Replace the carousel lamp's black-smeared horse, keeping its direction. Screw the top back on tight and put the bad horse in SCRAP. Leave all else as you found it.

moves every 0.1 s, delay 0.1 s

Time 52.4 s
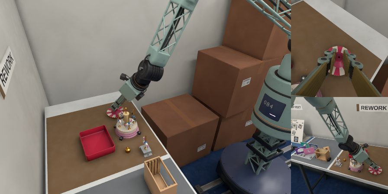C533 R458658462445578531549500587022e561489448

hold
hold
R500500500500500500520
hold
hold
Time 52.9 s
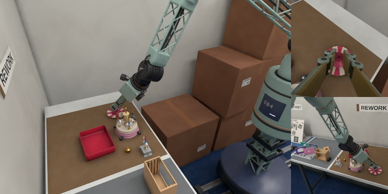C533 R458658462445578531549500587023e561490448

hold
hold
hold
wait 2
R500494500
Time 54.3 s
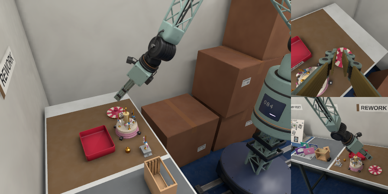C533 R468633451441578520532500595018e577468449

R534488462499486499500
R532493464499488499500
R529499468500490499500
R518506479500494499500
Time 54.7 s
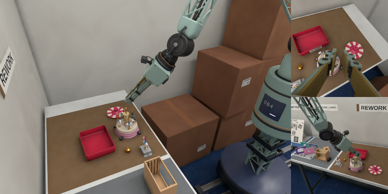C533 R482628435438578509513500599018e587459445

R508511491499497499500
hold
R500503499
hold
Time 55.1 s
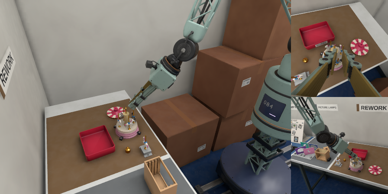C533 R485631431438578506509500600018e587459442

hold
R500503500
R500507500
R500514500
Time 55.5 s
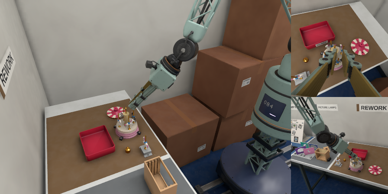C533 R485633431438579506509500600018e586460442

R501517500
R500515500
R500510500
hold
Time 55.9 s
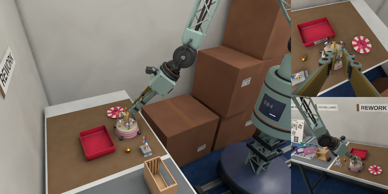C533 R485638431438579506509500600018e583464441

hold
R500500500
R500501500500500500483
hold
R500500500
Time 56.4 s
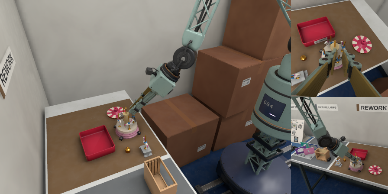C533 R486639431438578506509500600018e582464441

hold
hold
hold
hold
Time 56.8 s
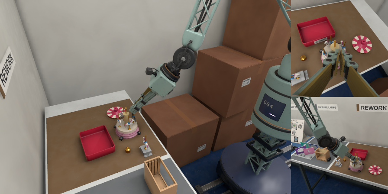C533 R486639431438578506509500600003e582464441

hold
hold
hold
R500493500
R500485500499501500500
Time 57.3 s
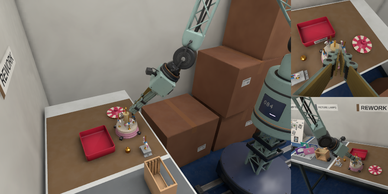C533 R486639431438578506509500600002e582464441

R500472500497505500500
R500463500494510500500
R500460500488518500500
R498463499483525501500
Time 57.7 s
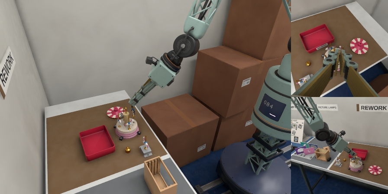C533 R486626431439579507520508598002e589457443

R495467496481528502500
R493470493482529503500
R488479489482529503500
R483489485482529503500
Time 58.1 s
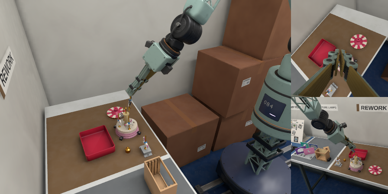C533 R482611428440579510561537570002e599449443

R481500484482528503500
R482507484481529504500
R483512485481529505500
R484514486482528506500
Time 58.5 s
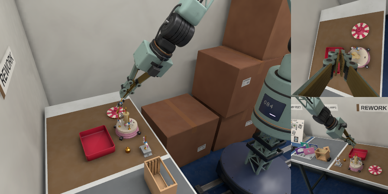C533 R475612422442580514580552530002e596453438

R485515487482528506500
R485516488482528506500
R486517488482528505500
R487516488482528506500
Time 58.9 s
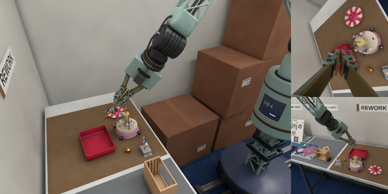C533 R469619416443580517577560479002e589461432

R487516488482528507500
R486516488483528507500
R486517488483528507500
R486517488483528507500
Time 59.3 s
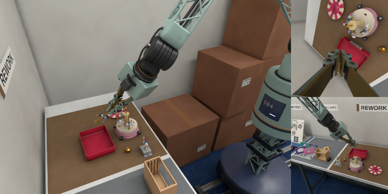C533 R463627411444581521552553434002e583470426

R486516487482528508500
R486518487482529508500
R486519487483528508500
R486520487484528509500
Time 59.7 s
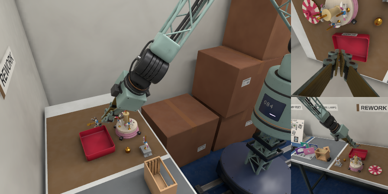C533 R456636405446581524505532405002e576482419

R486521487483528509500
R485522488483528510500
R485525488483528510500
R486528488484527510500
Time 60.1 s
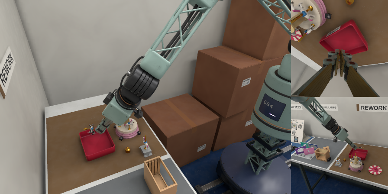C533 R451644400448581527465509407002e571492415

R489531490486524509500
R493532493488520508500
R497525497493511506500
R499516499498503503500
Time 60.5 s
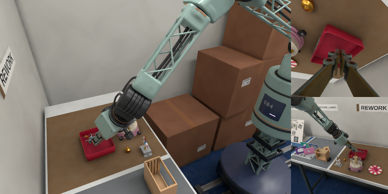C533 R446659396448580530435486425002e565508409

R501508500
hold
hold
hold
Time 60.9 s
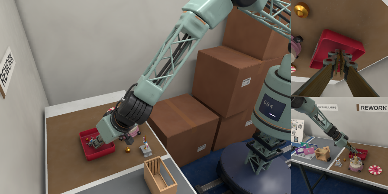C533 R446661396447579530435485425002e564509408

R500500501500500500516
hold
hold
hold
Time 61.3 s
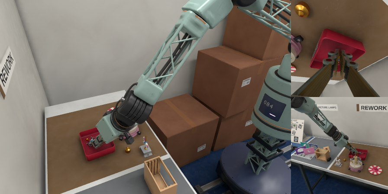C533 R447661396447579530435485425018e564509409

hold
hold
hold
hold
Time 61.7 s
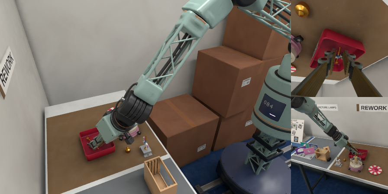C533 R447661396447579530435485425022e564509409

R503494499500499500496
R509486499500497499500
R522478499501494499500
R533475499502491498500
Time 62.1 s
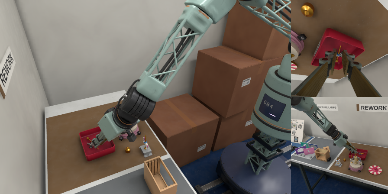C533 R451656396446579528439486422018e568502410

R543473498503489498500
R547475499504487497500
R550477499505486497500
R550478499505486497500
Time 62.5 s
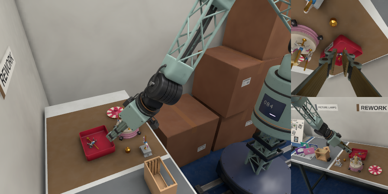C533 R468645395442579521454490412018e577486411

R551479498505487497500
R550481499505488497500
R549484499504490498500
R543490500503492498500
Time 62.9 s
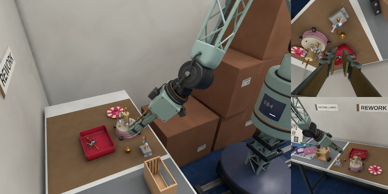C533 R493635394439578513475497403018e593466413

R527501500503495498500
R512509501
R503509500
hold
